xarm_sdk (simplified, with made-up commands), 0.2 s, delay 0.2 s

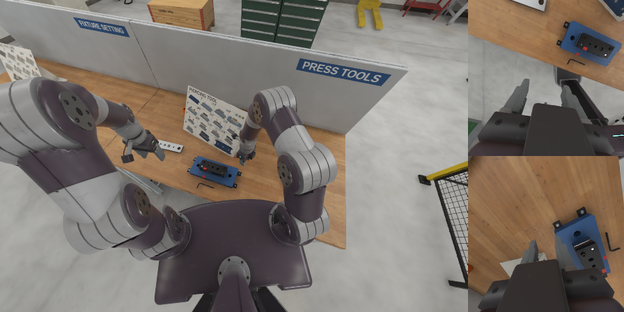R 407 -100 120, 0 1 -100, -72 69 0, 36. L 360 295 314, 1 0 -100, -25 -97 0, 66. Base. Camera 10 -5 866, 50 -4 -86, -9 -100 0
right.set_servo_cartesian([407.3, -100.1, 119.6, 179.7, 0.3, -133.6])
right.set_gripper_position(321)
left.set_servo_cartesian([359.7, 295.0, 314.4, -179.7, -0.4, -14.7])
left.set_gripper_position(596)
base.move(0.0, 0.0, 0.0)

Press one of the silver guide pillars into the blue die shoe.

right.set_servo_cartesian([420.3, -226.7, 136.9, 179.9, 0.0, -132.3])
left.set_servo_cartesian([359.6, 295.2, 314.5, -179.6, -0.3, -14.7])
base.move(0.0, -0.1, 0.0)
